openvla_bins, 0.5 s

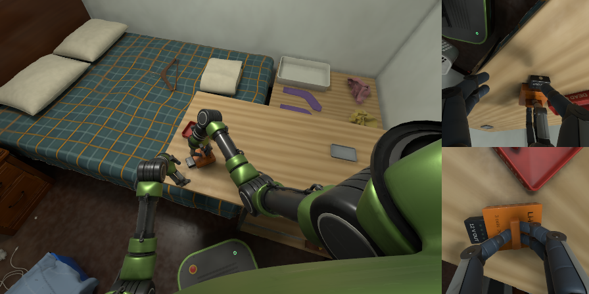R -87 31 949, 8 49 87, 89 -43 16, 6, tips 0 -12 143, 12 12 146, -12 11 147. L -170 110 864, 36 37 86, -43 -75 50, 86, tips 0 52 145, 12 -51 147, -12 -51 146. Base. Camera 1647, 0 -53 -85

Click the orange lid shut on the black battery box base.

127 121 117 129 128 128 0 128 128 128 128 128 128 128 128 128 128 128 129 128 128 128 174 128 128 128 128 128 128 128 128 128 128 128 128
